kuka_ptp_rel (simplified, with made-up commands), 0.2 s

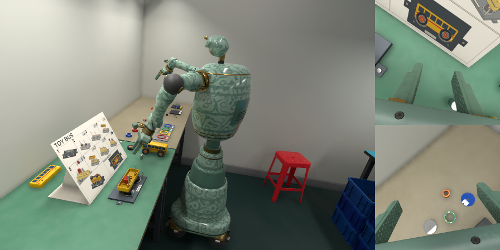R joints 84 13 -58 49 67 -80 -129, 750 -169 327, 64 3 -77, 4 -100 0, 110. L joints 68 115 -125 127 19 -51 -47, 161 569 92, 30 42 -86, 82 -57 0, 44. Torso joints 395. Base. Camera -733 1274 720, 57 -74 -37, -76 -64 12

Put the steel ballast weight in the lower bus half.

R: PTP_REL {A1 0.09, A2 -0.09, A3 0.01, A4 -0.19, A5 0.02, A6 0.02, A7 -0.10}
L: PTP_REL {A1 -1.45, A2 -0.17, A3 -4.09, A4 4.59, A5 -11.89, A6 0.35, A7 0.13}
